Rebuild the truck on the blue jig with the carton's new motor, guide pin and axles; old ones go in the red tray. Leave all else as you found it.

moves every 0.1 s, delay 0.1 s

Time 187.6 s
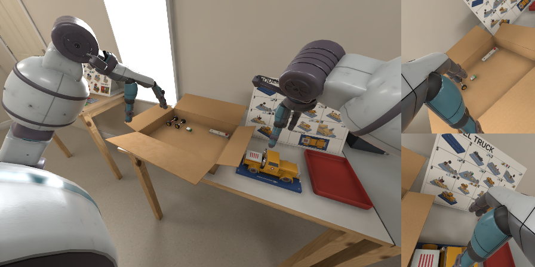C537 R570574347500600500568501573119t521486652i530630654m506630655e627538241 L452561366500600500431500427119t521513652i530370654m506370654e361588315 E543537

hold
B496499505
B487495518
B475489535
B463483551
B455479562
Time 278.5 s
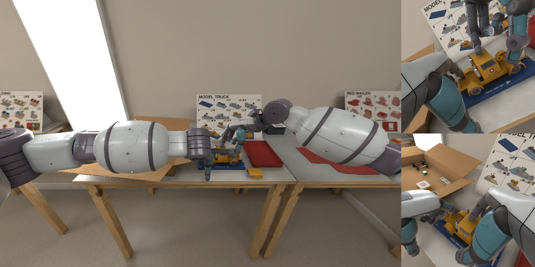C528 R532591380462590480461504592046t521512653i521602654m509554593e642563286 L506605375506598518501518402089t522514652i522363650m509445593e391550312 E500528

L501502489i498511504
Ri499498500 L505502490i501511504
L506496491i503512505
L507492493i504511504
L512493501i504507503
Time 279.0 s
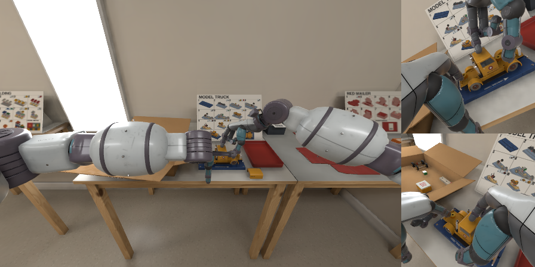C528 R532591380462590480462504592046t522512653i521603654m509554593e642564286 L507603370506598519502518402084t521514652i519374653m509445593e390550312 E500528

L516498509i502498499e515496508
Ri499498501 L511508510i501494498e511500506
L501513509
L495510508
L494503510i500494498
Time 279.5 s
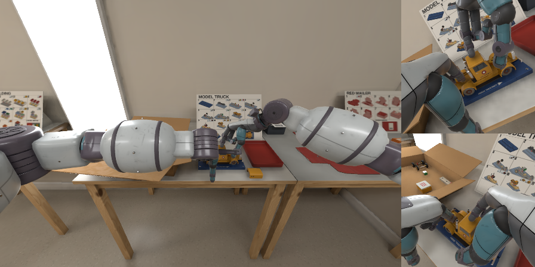C528 R532591380462590480461504592046t522512653i521603655m509554593e641563286 L511604373506598517502517402082t522514652i522377655m509445593e395550314 E500528

Ri499498500 L493501509i499492497
L490502507i497489496
R500509500 L488502503i496487495
L486502500i495486494
Ri499497499 L487501497i492488494
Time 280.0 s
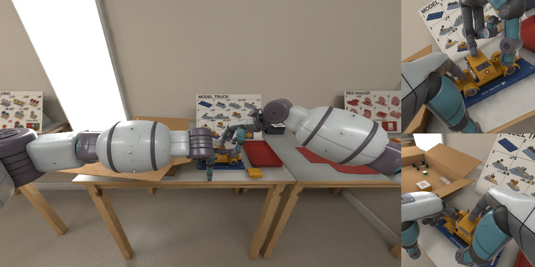C528 R531591380462590480461504592046t521512653i522604655m509554593e641563286 L508605375507598517499517402083t522514652i528375655m509445593e392551313 E500528

Ri499496499 L489500494i490489494e495496497
L493500494i488490494
Ri498496500 L496498495i486490494
L497492495i485491494
L498486495i485493495
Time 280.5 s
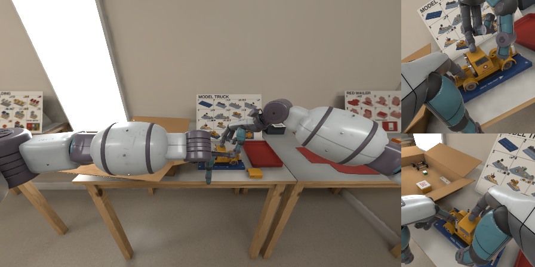C528 R532591380462590479461504592046t521512653i522603654m509554593e641564286 L507606371506598516497517401086t522514652i529369653m509445593e390550311 E500528

L505487502i485495495
L513495508i492498497
L511508510i503505502e514502507
L501514509i504507504
L495510509
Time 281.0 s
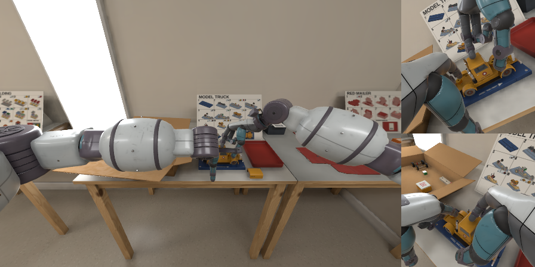C528 R532591380462590480461505592046t521512653i521603654m509554593e641563286 L511603373506598517501517401088t522514652i518366650m509445593e394549314 E500528

L494505509i503504502
Ri499497501 L493504509i501505502
L491504506
L489505501i499503501
L488505497i498503501
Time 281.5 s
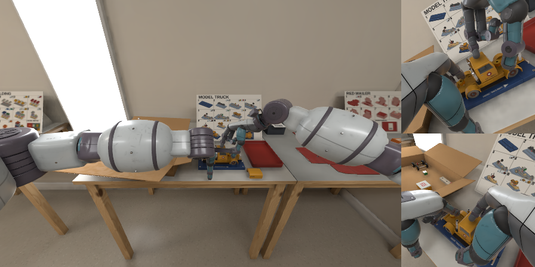C528 R532591380462590480461504592046t522512653i521603655m509554593e641564287 L508604376506598519501519402086t522514652i524369653m509445593e393550313 E500528

L491504494i497505501
Ri500497500 L496504491i496508502e496497498
L501504490i497509503
Ri500497499 L505504490
L505497491i500506502
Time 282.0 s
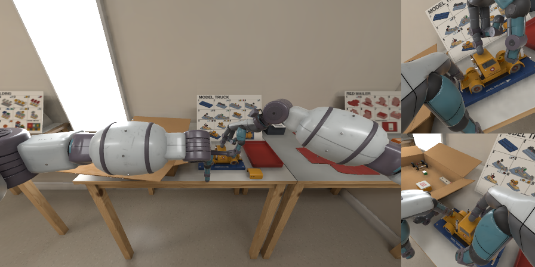C528 R532591380462590480462504592046t521512653i521603655m509554593e642564287 L506604373506598520502520402085t522514652i520371653m509445593e390550311 E500528

L503490492
L502486496i501501500
L500487500i501495498
L494494509i501493498e496493498
Ri499497501 L489500516e492496496
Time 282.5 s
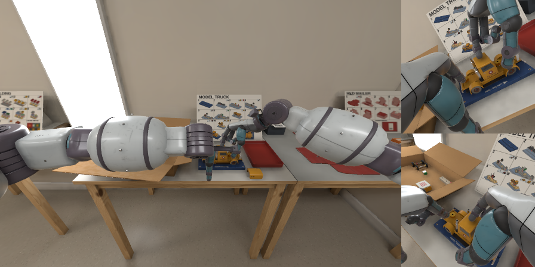C528 R532591380462590480461505592046t521512653i522603654m509554593e641564286 L507598370506598518502518402082t522514652i521378655m509445593e390548312 E500528

L491503512
L496502505
hold
hold
hold
hold
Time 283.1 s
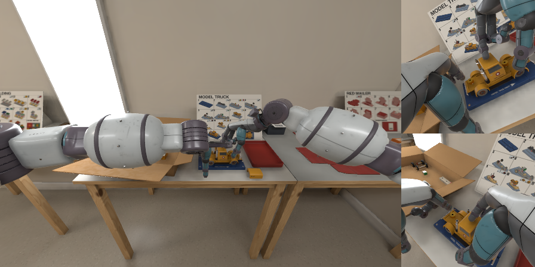C528 R532591380462590480462504592046t522512653i521603655m509554593e642563286 L504598374506598518502517402085t522514652i521371653m509445593e388547311 E500528

hold
hold
hold
hold
hold
Ri499498499
hold
hold
hold
hold
Ri499498501
hold
Ri499497501
hold
hold
hold
hold
hold
hold
hold
hold
Ri499498500
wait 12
Ri500498499
hold
hold
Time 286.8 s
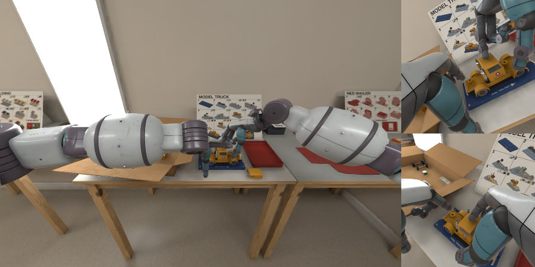C528 R532591380462590480461505592046t521512653i522603654m509554593e642563286 L504598374506598518502517402085t522514652i521371653m509445593e388547311 E500528

Ri499498500
hold
Ri499498501
hold
hold
hold
hold
Ri499498501
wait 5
Ri498498499
hold
hold
Ri499498500
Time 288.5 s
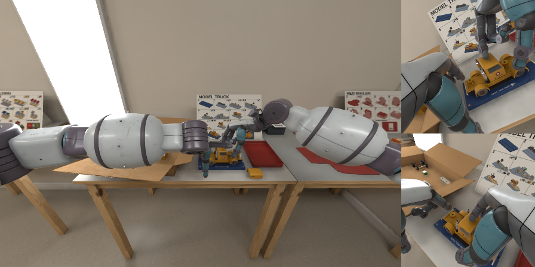C528 R532591380462590480461505592046t521512653i521603654m509554593e642563286 L504598374506598518502517402085t522514652i521371653m509445593e388547311 E500528

hold
hold
hold
hold
hold
hold
hold
hold
hold
Ri500498501
hold
hold
hold
Ri499498500
hold
hold
hold
Ri499498499
hold
hold
hold
hold
hold
Ri499498501
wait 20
Ri498498499
hold
hold
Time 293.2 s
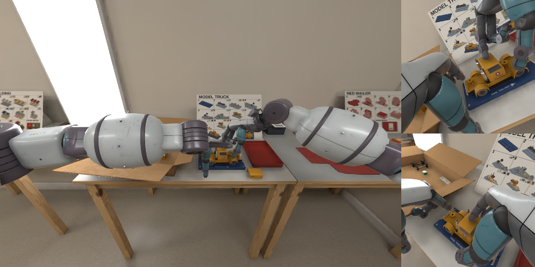C528 R532591380462590480462505592046t521512653i521603655m509554593e642563286 L504598374506598518502517402085t522514652i521371653m509445593e388547311 E500528

hold
Ri499498501
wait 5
R501503500i500498500 L500495501
R500497500 L500487501
R499492502498503497500i500497500 L496478500498503499500
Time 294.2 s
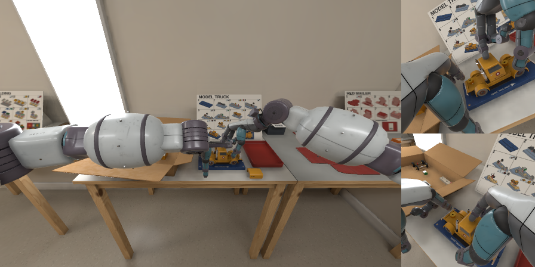C528 R532591380462590479461505592046t522512653i521603655m509554593e641563286 L504598374506598517502517402085t522514652i521371653m509445593e388546311 E500528

R498489504500506495500i500499500 L492474499496506498500e485486491
R496490506502510493500i500501500 L485477498494510495500e476487484
R495494509504512492500 L481483497491512493500e469495479
R494497511504514491500 L478488497490514493500e468500477
R494498512504514490500 L479491498490515492500
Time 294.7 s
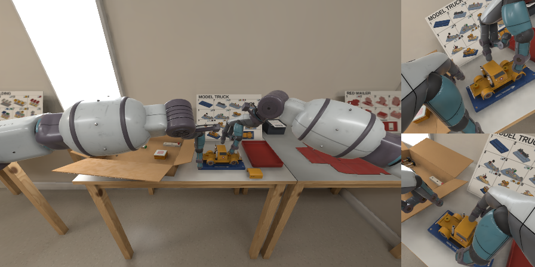C528 R531587383468593485474507596045t521512653i521602655m509554593e639559290 L499587372513599508490509401085t522514652i521371653m509445593e379541305 E500528

R495497511505514490500i501501500 L479492498490514492500
R496498510505513491500 L479492497490514492500
R496498508504509493500i500501500 L481492497490514492500
R497499505502506496500 L483493498491513493500
R499500503501503498500 L487495499493509495500
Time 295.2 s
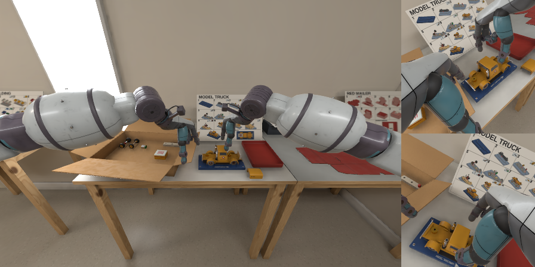C528 R529586388480598497497502600046t521512653i522603655m509554593e633555296 L490583370524596487467496406085t522514652i521371653m509445593e367544295 E500528

L492497500495506496500
L496499500
hold
hold
hold
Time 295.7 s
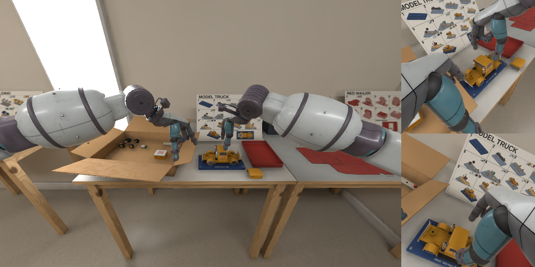C528 R529586390482598499500501600046t521512653i521603655m509554593e632554297 L485581368528593475455490411085t522514652i521371653m509445593e365546293 E500528

hold
hold
L500500499
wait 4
Rt500499500i500501500m499500501
Rt500494501i502508501m499502514
Rt500485501i505516501m498517540
Rt500482500i506523499m497553557
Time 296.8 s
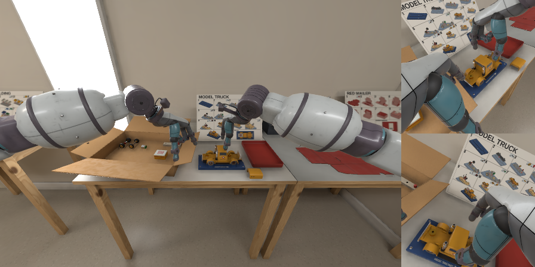C528 R529586390482598499500501600048t521511653i521605655m508554596e632554297 L485581368528593475455490411085t522514652i521371653m509445593e365546292 E500528

Rt500481498i507515499m498569546
Rt500487497i505510498m499558521
Rt500493498m500528503
Rt500497499m500512499
hold
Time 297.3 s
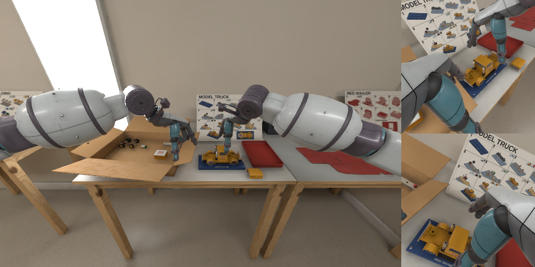C528 R529586390482598499500501600119t521487652i530628654m506625655e632554297 L485581368528593475455490411085t522514652i521371653m509445593e365546292 E500528

hold
R498510499500500497500t500510502i500496501m500495500e497498503
R496520499500500494500t500513502i500493501m500490500e494500506 Le500497499
R494525499500500492500t500515501i500490500m500487500e490503508
R495522500501500493500t500512500i500494499m500488500e491504507
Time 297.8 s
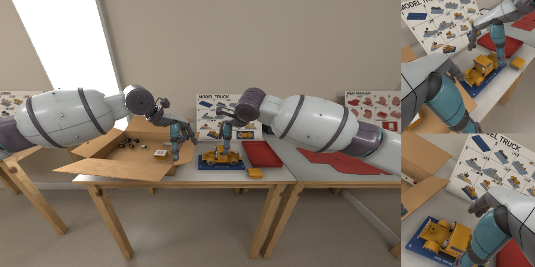C528 R528589389485599499500501600116t521491653i530625655m506627654e630554298 L485580368528593475455490411085t522514652i521371653m509445593e365545293 E500528

R497514500501500495500t500510500m500489500
R499505500500500498500t500505500i500496499m500489500
Rt500506500i500493500m500495500
Ri500490500m500495500
Rt500502500i500499500m500499500
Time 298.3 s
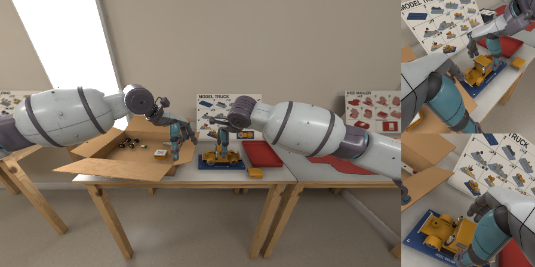C528 R527596389494600499500501600083t522508653i530613655m506608654e628555300 L485580368528593475455490411085t522514652i521371653m509445593e365544292 E500528

Rt500510500i500496500m500495500 L500501500
Rt500501500i500499500m500498500
Ri500496500m500499500
Ri500497500
hold
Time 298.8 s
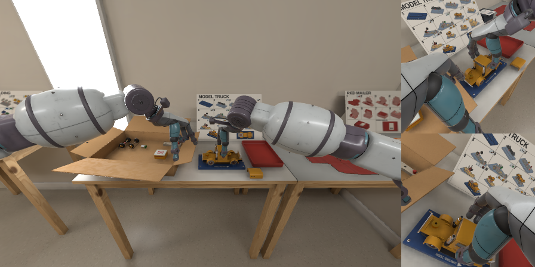C528 R527596389493600500500501600072t521513653i530607655m506604654e628555300 L485580368528593475455490411085t522514652i521371653m509445593e365545292 E500528

hold
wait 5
R500506500
R500513500
R501519501
R501522501
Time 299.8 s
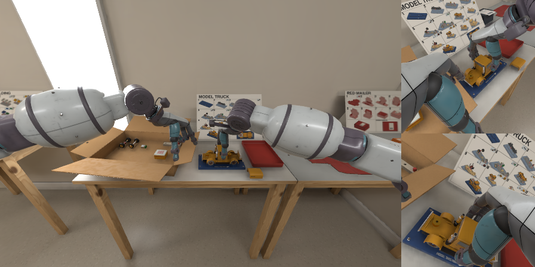C528 R527599389494600500500500600073t521511653i530605655m506605654e628556300 L485580368528593475455490411085t522514652i521371653m509445593e365545292 E500528

R500520501
R500514500
R500507500
R500502500
hold
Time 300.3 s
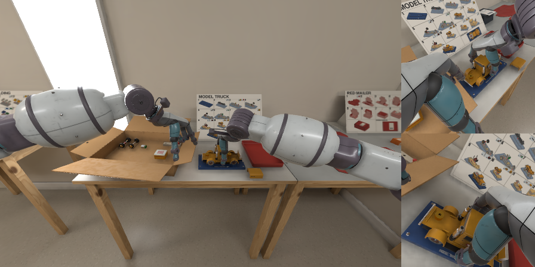C528 R527607389493600500500501600073t521511653i530605655m506605654e628561299 L485580368528593475455490411085t522514652i521371653m509445593e365545292 E500528

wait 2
Rt500503500i500498500m500497500
Rt500505500i500496500m500495500
Ri500496500
Rt500504500i500495500m500495500
Rt500504500i500495500m500495500
Ri500495500m500495500
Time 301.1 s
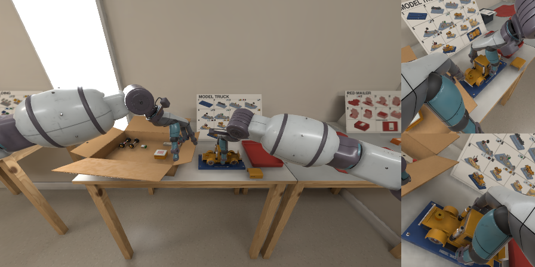C528 R527607389493600500500500600064t521516653i530599655m506600654e628561299 L485580368528593475455490411085t522514652i521371653m509445593e365545292 E500528

Rt500499500i500495500m501500500
Ri500495500m500501500
Ri500494500
Rt500507499i500495499m500497499
Rt501516498i500491498m500494499
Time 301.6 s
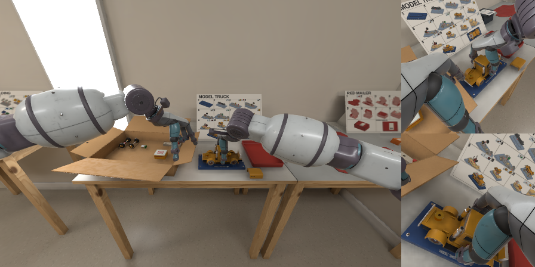C528 R527607390493600500500500600062t521515653i530595655m506600655e628561299 L485580368528593475455490411085t522514652i521371653m509445593e365545292 E500528

Rt501523497i500486497m500492498
hold
Rt501522497i500485497m500490498
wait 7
R500497499
R500494499e501494500
R500494500
